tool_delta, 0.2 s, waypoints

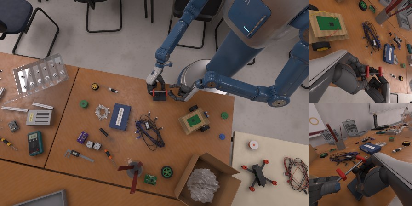R 36 1161 373, 34 70 -63, -88 0 -48, 30, tips 21 42 177, 33 95 178, 9 91 178, -14 57 94, -31 55 85. L 117 1086 374, -86 35 37, 2 -71 71, 27, tips 21 -42 176, 34 -91 178, 9 -91 178, -14 -57 94, -30 -56 85. Camera 1977, 0 97 25, 100 0 0

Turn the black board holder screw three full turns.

R500499501500499500494t500504500i500499500m500495500r500500500l501500499 L500500501500500500499t500500500i500501500m500500500r500500501l500500500
